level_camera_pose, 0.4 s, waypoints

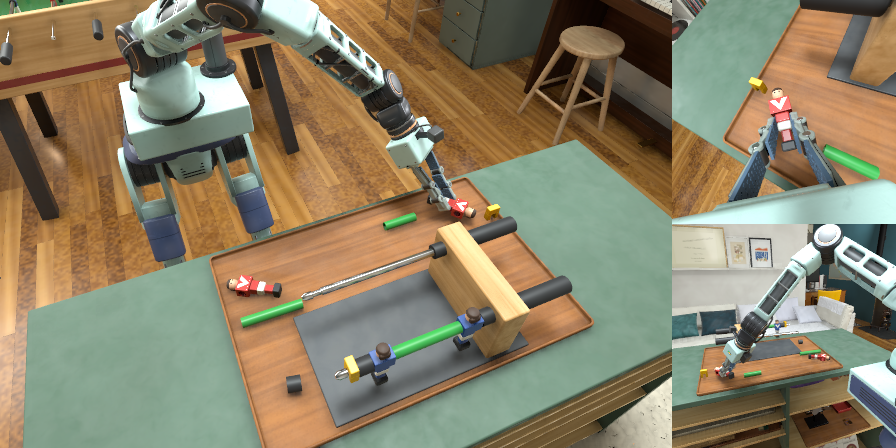R 230 741 729, 53 80 -28, -49 2 -87, 23. Base. Camera 1592, -1 75 66, 100 2 0
R557685432553580472451502413023 B500500500

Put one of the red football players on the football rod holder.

R539677428547587484444515418013
